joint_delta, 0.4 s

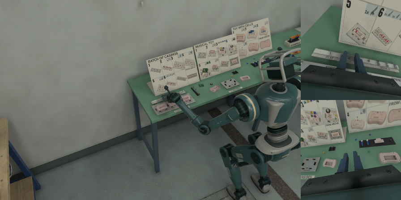R joints 68 95 -63 129 -117 44 40, 473 -356 973, 82 13 -56, 15 -99 -1, 16. L joints 25 32 23 87 -139 71 -22, 580 523 860, 82 1 -57, 1 -100 0, 22. Torso joints 286. Base. Camera -792 1158 2242, 68 -25 -68, -40 -92 -6

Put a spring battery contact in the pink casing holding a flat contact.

L496498501502499497500500 B500500500
